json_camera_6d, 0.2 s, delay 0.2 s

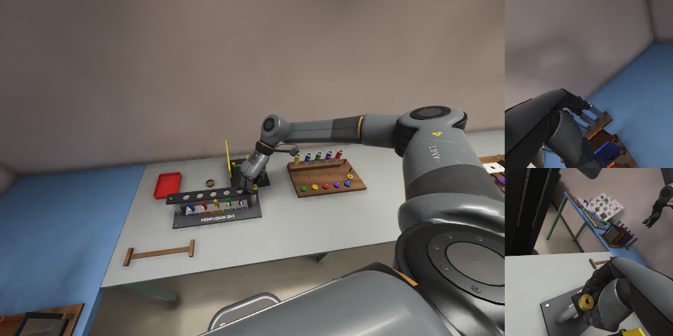R 5 67 622, -2 70 71, -73 48 -49, 16, tips 6 29 123, 25 63 125, 6 61 124, -13 42 60. L -664 224 287, 0 67 74, 100 -5 5, 96, tips 17 13 122, 29 -106 123, 6 -107 125, -18 -107 121. Base. Head -17 48. Camera 649, 0 -67 -74
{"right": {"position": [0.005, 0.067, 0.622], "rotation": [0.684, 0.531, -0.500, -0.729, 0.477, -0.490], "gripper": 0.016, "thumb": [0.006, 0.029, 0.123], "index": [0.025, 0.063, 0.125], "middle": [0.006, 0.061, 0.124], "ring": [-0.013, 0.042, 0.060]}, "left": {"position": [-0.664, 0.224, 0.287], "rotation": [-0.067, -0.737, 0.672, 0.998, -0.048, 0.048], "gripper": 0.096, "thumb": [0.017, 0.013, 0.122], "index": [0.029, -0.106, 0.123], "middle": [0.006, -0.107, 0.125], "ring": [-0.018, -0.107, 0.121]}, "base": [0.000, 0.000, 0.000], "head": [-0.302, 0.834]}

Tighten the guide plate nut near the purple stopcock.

{"right": {"position": [0.008, 0.069, 0.622], "rotation": [0.540, 0.609, -0.581, -0.841, 0.366, -0.397], "gripper": 0.000, "thumb": [0.017, 0.041, 0.121], "index": [0.025, 0.057, 0.123], "middle": [0.006, 0.058, 0.123], "ring": [-0.013, 0.043, 0.056]}, "left": {"position": [-0.663, 0.224, 0.285], "rotation": [-0.068, -0.738, 0.671, 0.998, -0.047, 0.049], "gripper": 0.096, "thumb": [0.017, 0.013, 0.122], "index": [0.029, -0.106, 0.123], "middle": [0.006, -0.107, 0.125], "ring": [-0.018, -0.107, 0.121]}, "base": [0.000, 0.000, 0.001], "head": [-0.302, 0.834]}
